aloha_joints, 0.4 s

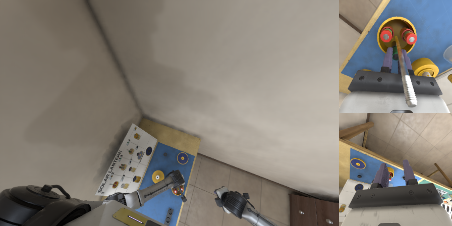R joints 17 62 -84 122 26 -63 -56, 188 -285 209, -1 1 -100, -76 -65 0, 36. L joints -12 -4 -43 74 1 -72 76, 153 -53 61, -18 -11 -98, -56 83 1, 17. Torso joints 689. Base. Camera 216 21 1014, 39 15 -91, 35 -94 0
[-0.201, -0.078, -0.755, 1.288, 0.011, -1.248, 1.333, 0.18, 0.297, 1.086, -1.458, 2.130, 0.457, -1.101, -0.984, 0.38, 0.689, 0.000, 0.000, 0.000]

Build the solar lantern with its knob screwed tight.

[-0.202, -0.078, -0.755, 1.289, 0.011, -1.249, 1.333, 0.30, 0.297, 1.086, -1.458, 2.131, 0.458, -1.101, -0.984, 0.38, 0.689, 0.000, 0.000, 0.000]
